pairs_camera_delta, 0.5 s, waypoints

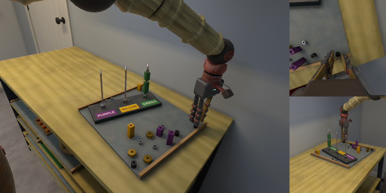R 217 88 700, -8 84 54, 87 -21 44, 27. Base. Camera 496, 8 -83 -54

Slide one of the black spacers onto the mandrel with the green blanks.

position x=-1 y=+13 z=+8 rotation rx=+0.1 ry=-0.2 rz=+0.1 grip=-14 | base forward=+0 left=+0 turn_left=+0.0
